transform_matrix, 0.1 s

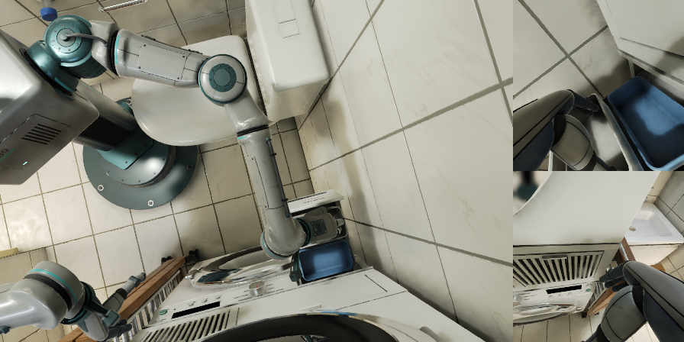R 509 -50 580, 16 40 -90, 44 -85 -30, 93, tips 15 -10 122, 21 103 119, 4 105 123, -13 105 119, -28 101 98. L 693 326 356, 8 -6 -100, -46 -89 2, 93, tips 17 7 123, 23 -103 119, 6 -105 123, -9 -31 79, -18 -32 70. Camera 515 274 1306, -5 4 -100, 67 74 0
right matrix: 0.887 0.435 0.157 0.509 0.345 -0.849 0.401 -0.050 0.308 -0.301 -0.903 0.580; gripper: 0.093; thumb: 0.015 -0.010 0.122; index: 0.021 0.103 0.119; middle: 0.004 0.105 0.123; ring: -0.013 0.105 0.119; little: -0.028 0.101 0.098
left matrix: 0.887 -0.456 0.077 0.693 -0.453 -0.890 -0.062 0.326 0.096 0.020 -0.995 0.356; gripper: 0.093; thumb: 0.017 0.007 0.123; index: 0.023 -0.103 0.119; middle: 0.006 -0.105 0.123; ring: -0.009 -0.031 0.079; little: -0.018 -0.032 0.070

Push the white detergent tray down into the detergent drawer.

right matrix: 0.887 0.435 0.157 0.509 0.346 -0.849 0.401 -0.050 0.307 -0.301 -0.903 0.579
left matrix: 0.886 -0.456 0.079 0.693 -0.452 -0.890 -0.061 0.327 0.099 0.018 -0.995 0.342; thumb: 0.018 0.023 0.117; middle: 0.006 -0.119 0.118; ring: -0.009 -0.031 0.078; little: -0.018 -0.032 0.071
